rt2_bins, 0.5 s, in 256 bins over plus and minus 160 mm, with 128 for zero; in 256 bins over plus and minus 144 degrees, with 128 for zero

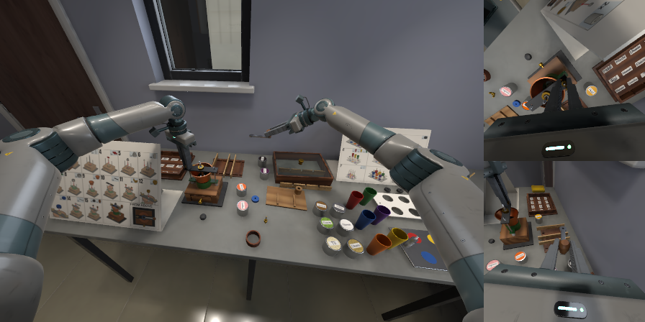R 854 -51 270, 32 75 -57, 92 -39 0, 27. L 673 306 185, 0 0 -100, 51 86 0, 13. Base. Camera 143 9 643, 78 8 -62, 10 -100 0

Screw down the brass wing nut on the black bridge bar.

0 128 128 128 128 128 128 255 128 128 128 128 128 128 179 128 128 128
